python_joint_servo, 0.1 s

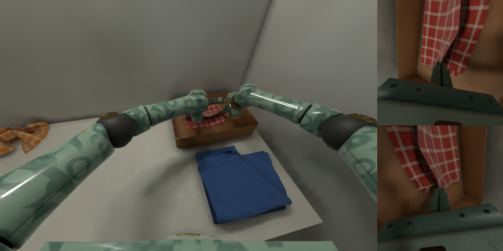R joints 80 32 -86 68 79 -57 -45, 684 -208 74, 51 15 -85, 83 18 53, 2. L joints 78 -4 -85 54 63 -81 9, 647 -31 76, 54 2 -84, -83 -17 -53, 2. Torso joints 319. Base. Head 0 49. Camera 152 0 552, 66 0 -75, 0 -100 0
right.servo_j([1.392, 0.563, -1.509, 1.189, 1.386, -1.001, -0.782])
right.gripper.move(0.002)
left.servo_j([1.357, -0.066, -1.481, 0.940, 1.106, -1.417, 0.154])
left.gripper.move(0.002)
torso.move(0.319)
base.move(0.000, 0.000, 0.000)
head.move(-0.001, 0.850)

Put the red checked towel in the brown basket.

right.servo_j([1.374, 0.570, -1.512, 1.203, 1.352, -0.978, -0.767])
right.gripper.move(0.000)
left.servo_j([1.339, -0.067, -1.497, 0.956, 1.078, -1.424, 0.194])
left.gripper.move(0.000)
